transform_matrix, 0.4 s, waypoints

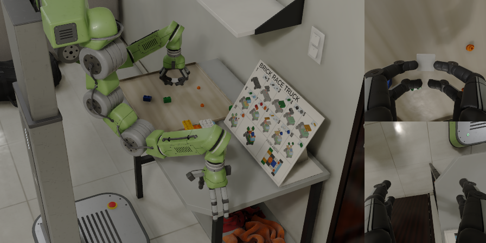R 311 -529 101, 0 0 -100, 14 99 0, 126, tips 18 -74 147, 18 74 147, -18 74 147, -18 -74 147. L 495 211 53, 0 0 -100, 88 -47 0, 25, tips 19 21 131, 18 -20 131, -18 -13 129, -18 13 129. Base. Camera -322 -1700 1439, 32 72 -61, 91 -41 0
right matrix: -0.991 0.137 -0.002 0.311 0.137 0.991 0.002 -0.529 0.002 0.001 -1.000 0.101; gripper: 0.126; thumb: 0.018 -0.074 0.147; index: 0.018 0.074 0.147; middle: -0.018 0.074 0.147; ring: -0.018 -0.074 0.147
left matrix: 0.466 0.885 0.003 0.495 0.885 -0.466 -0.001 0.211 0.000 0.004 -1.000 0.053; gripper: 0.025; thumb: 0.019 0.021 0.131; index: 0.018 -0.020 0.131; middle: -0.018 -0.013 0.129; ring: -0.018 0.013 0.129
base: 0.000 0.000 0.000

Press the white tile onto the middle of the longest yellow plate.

left matrix: -0.084 0.996 0.003 0.475 0.996 0.084 -0.004 0.108 -0.004 0.002 -1.000 0.081; gripper: 0.011; thumb: 0.019 0.019 0.129; index: 0.018 -0.015 0.129; middle: -0.018 -0.014 0.130; ring: -0.018 0.014 0.130
